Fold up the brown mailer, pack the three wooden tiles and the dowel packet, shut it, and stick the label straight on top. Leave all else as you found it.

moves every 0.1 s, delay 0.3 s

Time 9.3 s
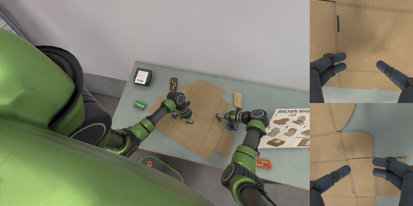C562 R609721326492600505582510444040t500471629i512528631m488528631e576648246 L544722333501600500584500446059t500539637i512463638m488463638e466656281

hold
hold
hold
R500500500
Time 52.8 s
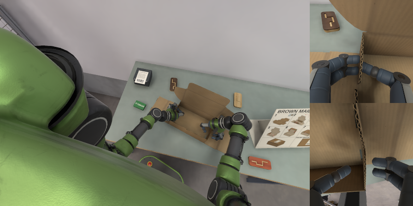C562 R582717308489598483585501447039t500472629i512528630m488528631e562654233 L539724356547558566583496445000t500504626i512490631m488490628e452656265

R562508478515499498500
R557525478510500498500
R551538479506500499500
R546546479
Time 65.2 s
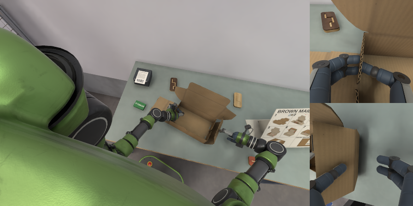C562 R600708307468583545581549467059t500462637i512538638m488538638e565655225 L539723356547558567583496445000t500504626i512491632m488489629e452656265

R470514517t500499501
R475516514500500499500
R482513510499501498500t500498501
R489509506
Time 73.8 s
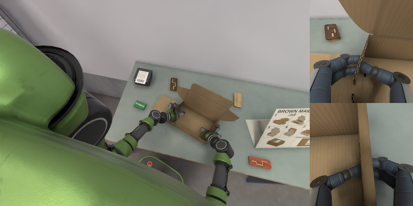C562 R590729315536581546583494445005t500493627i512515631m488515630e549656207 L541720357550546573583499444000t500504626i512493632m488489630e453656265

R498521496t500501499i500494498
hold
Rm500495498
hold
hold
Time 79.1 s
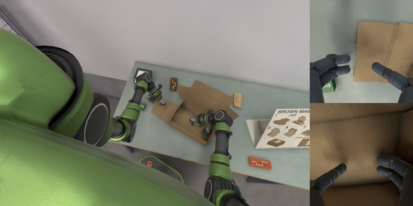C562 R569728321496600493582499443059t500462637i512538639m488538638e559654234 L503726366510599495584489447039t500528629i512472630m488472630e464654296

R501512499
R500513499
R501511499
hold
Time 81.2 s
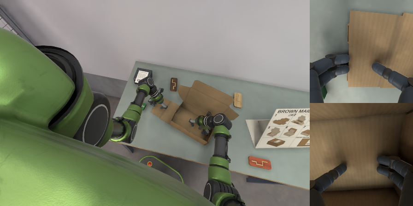C562 R571730322500600501584500446059t500462637i512538638m488538638e558655233 L506732363509599495583490446041t500528629i512470630m488470630e465654296

L506481497
L508478495i500505499m500505499
R501510499 L512476493i500506498m500506498
L515476491i500507498m500507498
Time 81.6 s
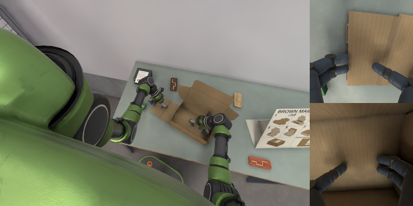C562 R571730322500600500584500446059t500462637i512538639m488538638e558655233 L506730363509599495583490446042t500528629i512469631m488469632e465654295

Rt500495501 L519477488m500508497
Ri500498500 L523478485i500508497m500509497
Rm500499501 L528482482i500509497m500509497
R500511499 L531487480m500509498
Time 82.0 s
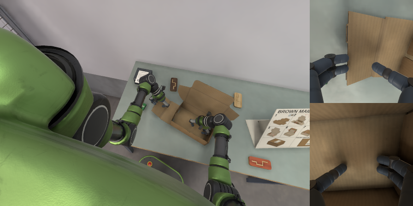C562 R571730321500600501584500446059t500462637i512538639m488538639e559655232 L508722361509599495584490446043t500528629i512469632m488468632e465655292

L532494480
Rt500495501 L526498484i500503501m500504501
L504498498i500500502m500501502
L479498514i500498503m500499503
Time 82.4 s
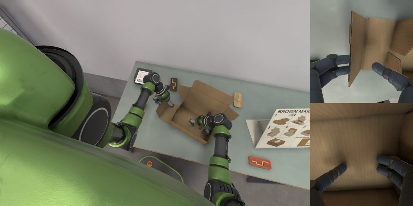C562 R571730322500600501584500446059t500462637i512537638m488537638e559655233 L516715357508600495584490446037t500528629i512475628m488474628e465655289

Ri500500501m500501502 L462507525m500498502
L458518528i500497501m500497501
Rt500496502 L468528521i500496500m500496500
Rm500502502 L481531513
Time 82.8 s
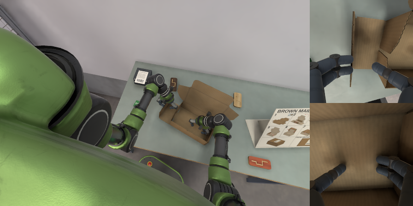C562 R570730322500600501584500446059t500461637i512537638m488537638e558655233 L517713356509599495583490446035t500528629i512476630m488477630e464655290

R500510499i500500501 L492525505
Ri500500501
Lm500499500
hold
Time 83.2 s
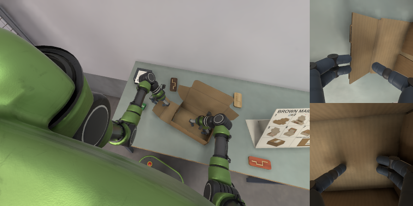C562 R571730322500600501584500446059t500461637i512537638m488537638e558655232 L507720362510599494583489446038t500528629i512473631m488474630e464655293

hold
Rm500502502 L508503495502500500500t500496500i500504500m500504500
L515504491503500501500t500495500i500505500m500505500
Ri500501501 L518499489504500501500i500505500
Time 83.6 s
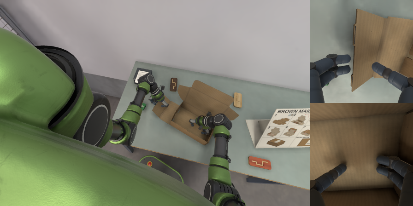C562 R570730322500600501584500446059t500461637i512537638m488537638e558655232 L506724362509599494583489446039t500528629i512472631m488472630e464654294

L516492490504500500500t500495500i500505500m500505500
L513489491504500500500t500495500i500505500m500505500
L512488493504500500500t500495500i500505500m500505500
L512490493504500500500t500495500i500499500m500505500
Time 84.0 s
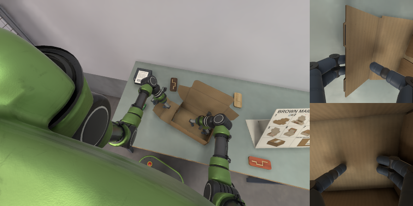C562 R570730322500600501584500446059t500462637i512538638m488537638e558655232 L511724360508600498583492446030t500524629i512477631m488477630e464655291

L511492493504500500500t500495500m500499500
Rm500503502 L510494494505500500500t500495500m500499500
L508497495505500500500t500495500
L505498497505500500500t500495501
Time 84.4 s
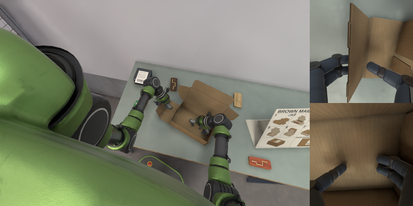C562 R571730322500600501584500446059t500462637i512538638m488537638e558655232 L514720357508600502583494445020t500518629i512479631m488481631e464656287

Rt500494501 L503499499504500500500t500495501
L501500501504500500500t500495500
L500500501504499500500t500494500
L500495501t500496496i500504498m500504498
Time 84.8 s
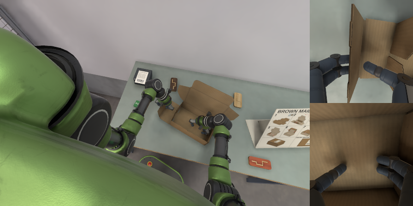C562 R570730322500600501584500446059t500462637i512538638m488538638e558655233 L517719356508599508583497445016t500512630i512477631m488479631e463656284

L502488499503500501500t500491492i500510496m500510496
L508479496504499503500t500487487i500514493m500515492
L515473490506499506500t500488489i500513494m500514493
L524470484509498510500t500489493i500511495m500513494
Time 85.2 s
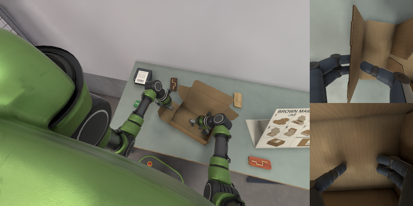C562 R571730322500600501584500446059t500461637i512538638m488537638e558655233 L517718356508599512584499445009t500505628i512479630m488480630e462656281

L532470479511497513500t500490495i500510496m500512495
L538474476513496516500
L542479473514496517500t500489493i500511495m500514494
Rm500504502 L543486473514496516500t500489492i500512495m500515493
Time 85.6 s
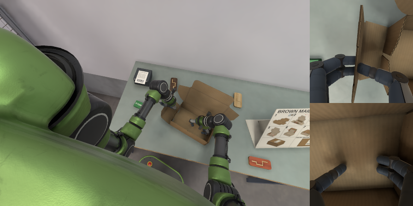C562 R571730321500600501584500446059t500461637i512538638m488537638e558655232 L521710353500598519584510447000t500500623i512486627m488486628e462656279

L543492473513496514500i500512494
R500511499 L539498475511496512500
Rt500494502 L534502478509497510500
L523504485506498506500
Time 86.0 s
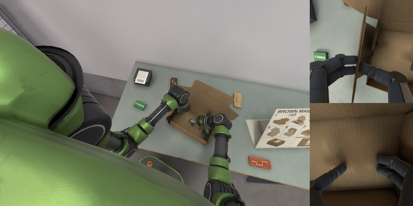C562 R571730322500600501584500446059t500461637i512538638m488537638e558655233 L533703345481592534582534454000t500500625i512486629m488484630e464656279

L511502493t500488489m500516491
Rt500493502i500501501 L496496503497501494500
L482492512492502488500
L469492521488503484500
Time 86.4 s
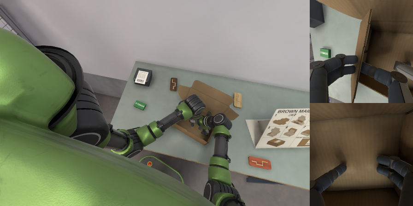C562 R570730321500600501584500446059t500462637i512538638m488538638e558655232 L542703339469585542578548460000t500501627i512486630m488483631e471656281

R500510499 L461496526486504482500
L457502529485504481500
R500511499 L459505527486504481500
Rt500493501 L471505519490503486500
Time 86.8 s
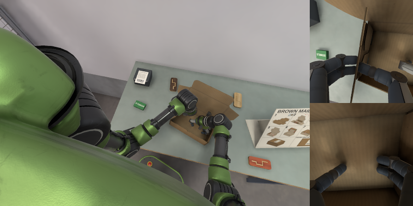C562 R570730322500600501584501446059t500461637i512538638m488537638e558655233 L536701344480592535582535455000t500500625i512486628m488485630e467656280

L485503511
hold
L498498502500500499500
Rm500505502
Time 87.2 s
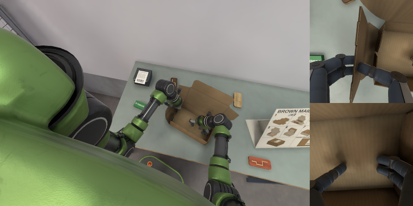C562 R570730322500600501584500446059t500461637i512537638m488537638e558655232 L525703351501598521584511447000t500500624i512486629m488487629e462657278

Ri500502501
L500498500
L500499500
Rt500495502i500503501
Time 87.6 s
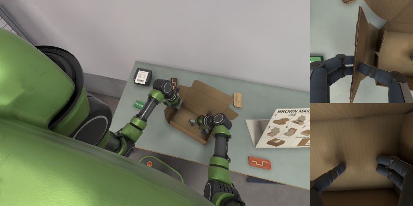C562 R570730322500600501584500446060t500460637i512537638m488537638e558655233 L524703351502598521584510447000t500500624i512486629m488487629e461657278

Rm500506502
hold
Rt500495502 L500499500500500500500
Rt500495502i500503502
hold
Rt500495502
hold
L500500500t500494496i500506497m500507496
Lt500501500i500501500m500501500
Rt500495501 Lt500502500i500499500m500499500
Lt500503500i500497500m500497500
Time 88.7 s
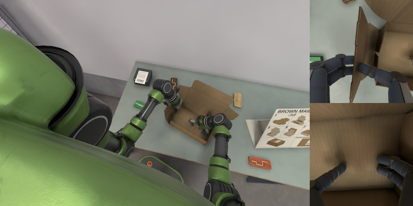C562 R570730322500600501584501446060t500461637i512538638m488538638e558655232 L524703351502598521585510448000t500500624i512486629m488487629e461657278

Rt500496501 Lt500503499i500496499m500496499
Lt500513501i500492500m500492499
Rm500506503 Lt500522503i500484502m500485500
Lt500529509i500478514m500478512
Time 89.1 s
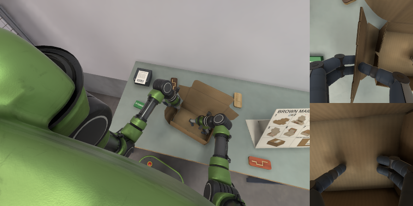C562 R570730322500600501584501446060t500461637i512538638m488538638e558655233 L524703351502598521585510447002t500503625i512484629m488484630e461657278

Lt500524511i500482514m500481515
Li500491507m500488511
Lt500507504i500500498
Lt500503501m500501498
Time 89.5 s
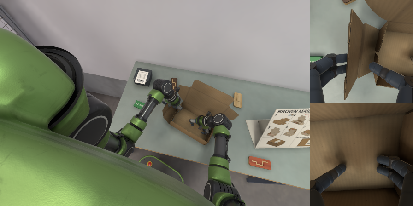C562 R570730322500600501584500446060t500461637i512538638m488538638e558655233 L524703351502598521585510447045t500528631i512465638m488466637e461657278

L497491501500501497500m500504494
Ri500503501 L491474504501502492500
L480466510501502488500
Rm500506502 L468471518500502489500m500500499
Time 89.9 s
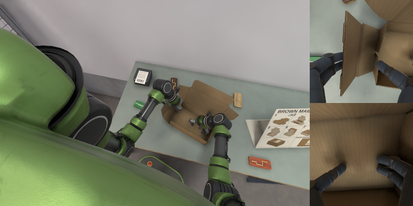C562 R570730322500600501584500446060t500461637i512538638m488538638e558655233 L524703351502598521584510447060t500538637i512462639m488460642e461657278

L458484526498502491500
L453496531497502493500
Rt500497501 L456510530496503492500
L464524525493503490500
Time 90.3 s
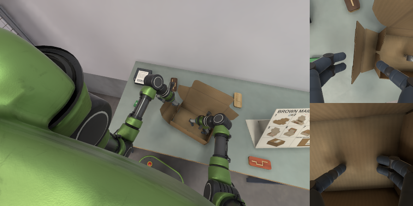C562 R570730322500600501584500446060t500461637i512538638m488538638e558655233 L516694356515597521584499445059t500539637i512462639m488463638e460657277

L478534517491504487500
L493539508490505485500
L510535496490505484500
L526527485490505484500
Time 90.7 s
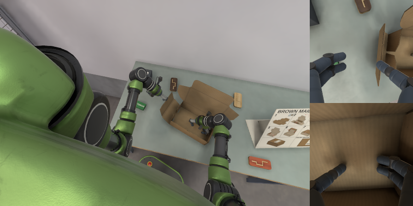C562 R570730322500600501584500446060t500461637i512538638m488538638e558655233 L504698364525596515581488443059t500539637i512462639m488463638e460656281

Ri500502501 L537516479490505484500
L541506475490505485500
L542499475491504487500
L541496475493503490500
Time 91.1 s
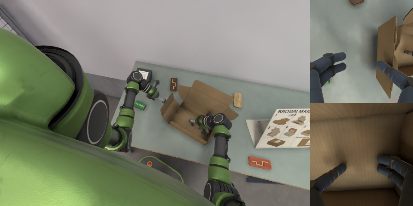C562 R571730322500600501584500446060t500461637i512538638m488538638e558655232 L510709361544590500573465441059t500539637i512462639m488463638e461656286

L540497475495502492500
L539500475496502493500
L537506476497502494500
L534511478497502495500
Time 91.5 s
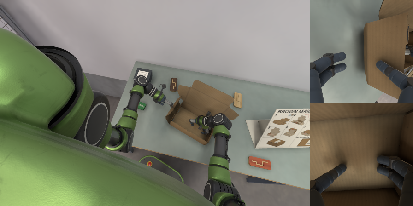C562 R570730322500600501584500446060t500461637i512538638m488538638e558655233 L521708354554584491566452442059t500538637i512462639m488463638e462656286

L529514481498501498500
L524516485500499501500
Ri500501501m500505502 L517513489502499502500t500501501
L510509494
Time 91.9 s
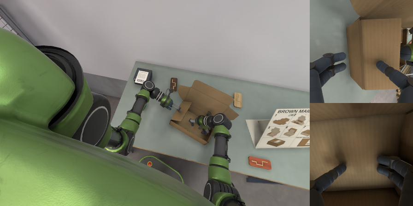C562 R570730322500600501584500446060t500461637i512538638m488538638e558655233 L533710346559580487561446442059t500538637i512462639m488463638e462656284

hold
L502502499
hold
hold
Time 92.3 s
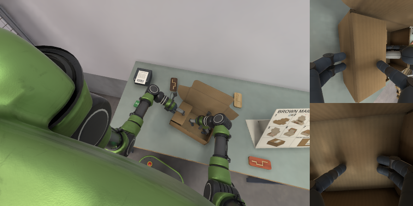C562 R570730322500600501584500446060t500461637i512538638m488538638e558655233 L538714343558581488562447442060t500539637i512462639m488463638e463656283

L500504496503498506500t500495493i500505493m500505493
Rt500497502 L499508493505497511500
L499511494507496514500t500494493i500505493m500505494
L500511499508496515500t500500502i500504497m500504498
L501513502509495516500i500505498m500505499
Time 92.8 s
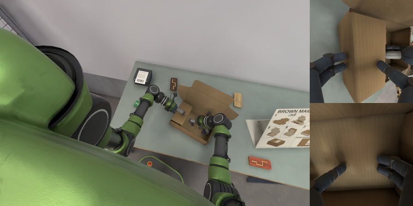C562 R570730322500600501584500446060t500461637i512538638m488538638e558655233 L538714342557581489563448442058t500539636i512463637m488464637e463656282

L502514504509495516500i500504500m500505500
L502515504509495516500i500505500m500505500
L501515504509496516500i500505500m500505500
Ri500501501 L500514504508496515500i500505500m500505500
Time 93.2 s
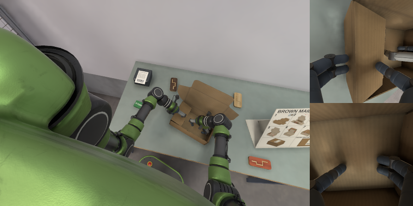C562 R570730322500600501584501446060t500461637i512538638m488538638e558655233 L538718342543590499573464442049t500536633i512470631m488470631e461657278

Rm500505503 L499514504508497514500i500505500m500505500
Rt500497501 L499513504507497513500i500505500m500499500
L498513504506497512500i500505500
L498512504505497510500t500499500i500500499m500501500
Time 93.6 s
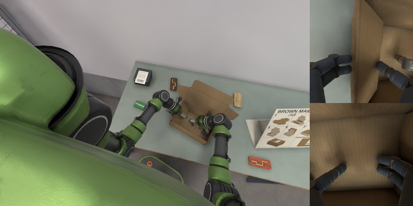C562 R570730322500600501584501446060t500461637i512538638m488538638e558655233 L537723343526596510580484443044t500537635i512475630m488476631e461657278

Ri500501501 L498512504503498508500t500491498i500504498m500507498
L498511504502499506500t500494499i500501499m500505499
L497510503501499505500t500496499
L497508503t500499499m500501500
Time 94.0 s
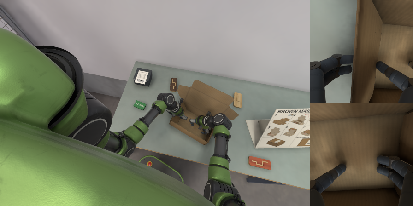C562 R570730322500600501584500446060t500461637i512538638m488538638e558655233 L536727344511598518584500445041t500537635i512480630m488477631e462657279

Lt500499499
hold
Rt500498501m500506502
L500500501t500498500
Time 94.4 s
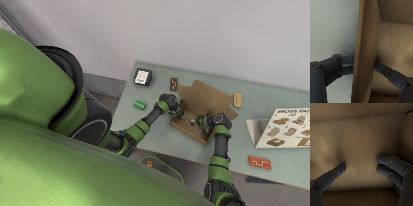C562 R570730322500600501584500446060t500461637i512537638m488537638e558655233 L535729346507598519584505446035t500533633i512481629m488481630e463656280

Lt500497500i500501500m500501500
Lt500495498i500502500m500502500
hold
Rt500499501 Lt500495497i500502500
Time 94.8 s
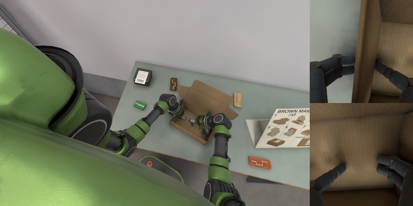C562 R570730322500600501584500446060t500461637i512537638m488537638e558655233 L535730346506598519584505446035t500533632i512481629m488481630e463656280

Ri500502501 L500501501m500502500
Lt500495497i500502500
L499501501t500495497
L498501501t500495497m500501500
L497503502499500500500t500493497i500503500m500503499
L497503503
L498503503498500500500
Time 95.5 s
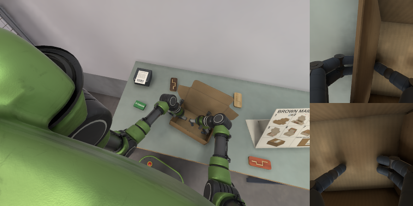C562 R570730322500600501584500446060t500461637i512538638m488538638e558655233 L536730345506598519584506446030t500532630i512484629m488484630e463656280

hold
L499501502498500501500t500493498m500501500
L499500502500501499500t500493497i500501499m500502499
L500499501505501494500t500491497i500503499m500503499
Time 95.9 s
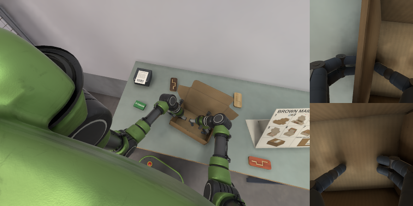C562 R570730322500600501584500446060t500461637i512538638m488538638e558655233 L535731346506598518584505446027t500531629i512487629m488487629e464656280

L500498501510501489500
L500497500514501486500t500490497i500503499m500503499
L499497501515501486500t500490496i500504498m500504499
Lt500490496i500505498m500505499
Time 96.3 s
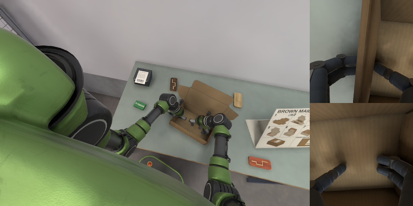C562 R570730322500600501584500446060t500461637i512538638m488538638e558655233 L535731346507598519584504446025t500530629i512487629m488488628e463656280

L499498501506500494500t500490496i500506498m500506499
Lt500489495i500506497
Rt500499501 Lt500488495i500506497m500506498
Li500507496m500507497
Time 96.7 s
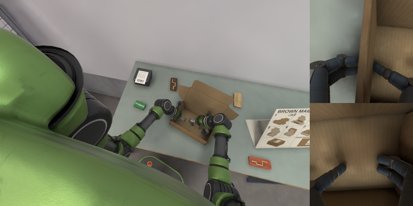C562 R570730322500600501584500446060t500461637i512538638m488538638e558655233 L536730346520593532584501445023t500528629i512488629m488488628e458657273

Lt500487495
Lt500487494i500508496m500508497
hold
Ri500501501 Lt500487494i500509495m500509496
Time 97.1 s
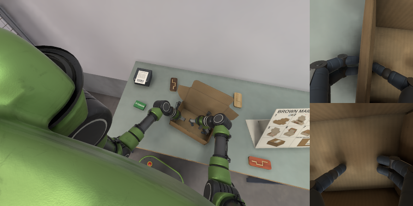C562 R570730322500600501584500446060t500461637i512538638m488538638e558655233 L535730346522592534584500446020t500526629i512489629m488489629e457657272

hold
L501499500502500498500t500486493i500510494m500510496
L502499499503500497500
L502499499506501495500t500485492i500511493m500511495
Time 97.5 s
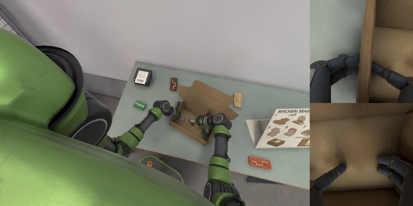C562 R570730322500600501584500446060t500461637i512538638m488538638e558655233 L535730346522591534584500446017t500525629i512490629m488490629e457657272

L502500499508501494500
Ri500500501 L502500499510501493500
L502501499511500492500i500513492m500513494
L502502498511500492500t500488494i500515491m500515493
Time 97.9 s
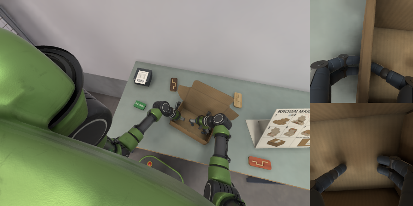C562 R570730322500600501584500446060t500462637i512538638m488538638e558655233 L536730346524590537584500445014t500522628i512490630m488490629e456657270

L501503498511500492500t500489494i500516490m500516491
Rm500504503 Lt500489495i500516490m500516491
Rt500498501i500499501 Lt500489495i500517489m500517490
L503504496506500497500t500489495i500517489m500517490
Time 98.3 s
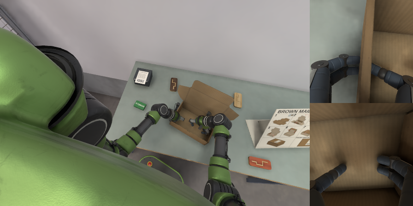C562 R571730322500600501584500446060t500462637i512539638m488539638e558655233 L536729347529585543584500446009t500517626i512491630m488491630e454656268

Lt500489494i500517488
Lt500488493m500517489
Ri500498501m500503503 Lt500486490i500514490m500515491
Rt500497501i500498500m500503502 L504506496t500489493i500512493m500512493
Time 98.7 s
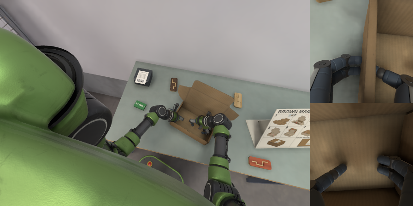C562 R571730322501600501584500446060t500462637i512539638m488539638e559655233 L536729347531583547584499446004t500515627i512494630m488494630e454656266

L504509496t500492495i500510494m500510495
Rm500503502 L504512496t500494497i500508495m500509496
L504515496t500495498i500507496m500508497
L504516496t500496498i500506496m500507497
R501512497m500503502 L504517496505500498500t500497498
Ri500498500 Lt500498499i500506497m500506497
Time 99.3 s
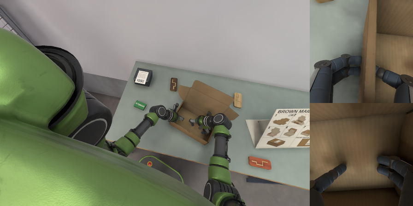C562 R571730322501600501584500446060t500461637i512538638m488538638e559655233 L536729348532582547584499445004t500515627i512494630m488494630e454656267

L504518496i500505497
Rm500503502 Lm500506498
Lt500498500
R500513497 L504517496i500505498
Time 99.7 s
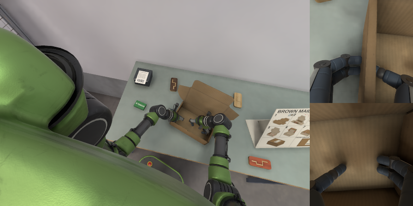C562 R571730323501600501584500446060t500461637i512538638m488538638e559655234 L536729348532583546583498445005t500515627i512494630m488493630e454656268

Lt500499500m500505498
hold
Ri500498501m500503503
hold
